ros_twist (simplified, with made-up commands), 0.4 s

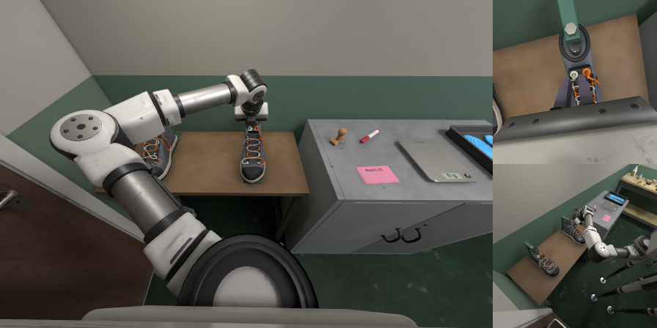R 788 -9 189, 43 0 -90, 1 -100 1, 15. Base. Camera 247 1 601, 63 1 -77, 1 -100 0

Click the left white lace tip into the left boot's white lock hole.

twist: {linear: {x: 0.010, y: 0.001, z: -0.023}, angular: {x: 0.02, y: 0.00, z: 0.00}}
gripper: {position: 0.000}
cmd_vel: {linear: {x: 0.000, y: 0.000}, angular: {z: 0.000}}
